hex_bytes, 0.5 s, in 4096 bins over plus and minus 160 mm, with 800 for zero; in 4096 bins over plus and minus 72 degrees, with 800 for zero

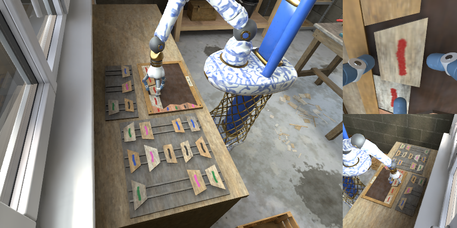R -16 757 819, 1 98 -18, 97 -5 -24, 69, tips 0 -42 146, 38 22 147, -36 21 147. Base. Camera 781, 7 76 65, 100 -10 0

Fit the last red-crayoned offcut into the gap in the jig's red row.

83E77F805853903801857800800800800800800800800800800800800
